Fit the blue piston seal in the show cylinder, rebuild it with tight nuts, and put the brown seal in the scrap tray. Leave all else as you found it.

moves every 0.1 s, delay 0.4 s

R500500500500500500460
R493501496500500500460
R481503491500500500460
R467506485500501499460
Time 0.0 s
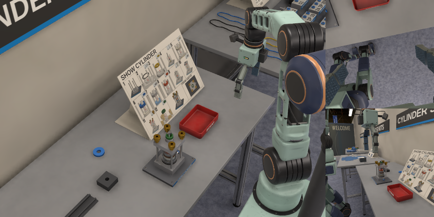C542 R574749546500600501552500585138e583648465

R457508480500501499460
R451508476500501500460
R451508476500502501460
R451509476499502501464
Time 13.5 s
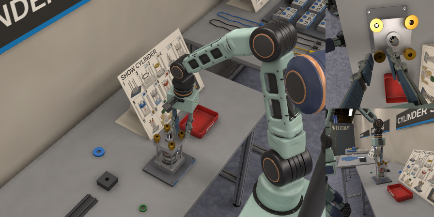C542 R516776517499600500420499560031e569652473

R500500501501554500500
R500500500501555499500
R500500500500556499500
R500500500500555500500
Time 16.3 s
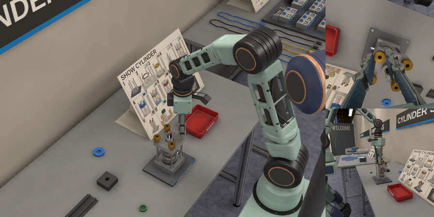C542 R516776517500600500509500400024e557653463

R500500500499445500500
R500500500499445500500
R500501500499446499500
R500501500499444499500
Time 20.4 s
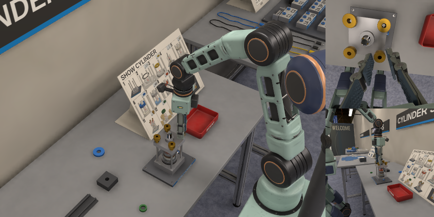C542 R516776517500600500540500592031e564652469

R499500500500556500500
R500500500500555500500
R500500500501555499500e498501498
R500500499501554500500
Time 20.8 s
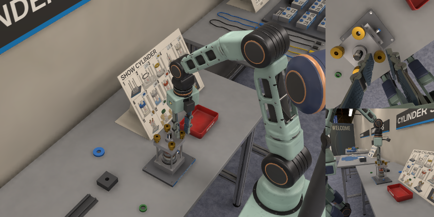C542 R516776517500600500595500533031e562652467

R500500500501555500500
R500500500500556500500
R500500500500555500500
R500500500501550500500
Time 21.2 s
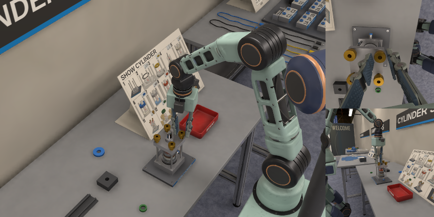C542 R516776517500600500592500461031e561652466

R500500500501531500500
R500500500500511500485
hold
R500500500500496500500
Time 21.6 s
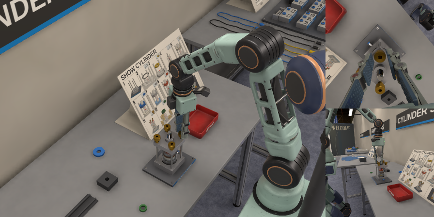C542 R516776517500600500533500406031e559653464

R500500500500477500500
R500500500500456500500
R500500500500447500500
R500500500499444500500
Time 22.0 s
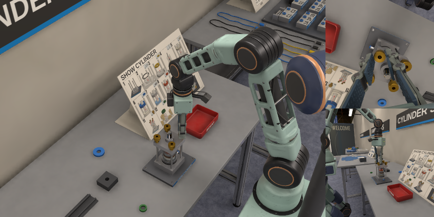C542 R516776517500600500506500400024e558653463

R500500501499445500500
R500501501499445500500
R500501501499445500500
R500501501499445500500
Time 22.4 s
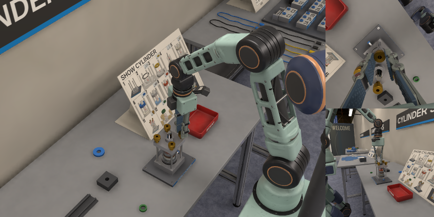C542 R516776517500600501565500424024e560652465

R500501501500445500500
R500501501500446500500
R500501501500444500500
R500501501499445500500
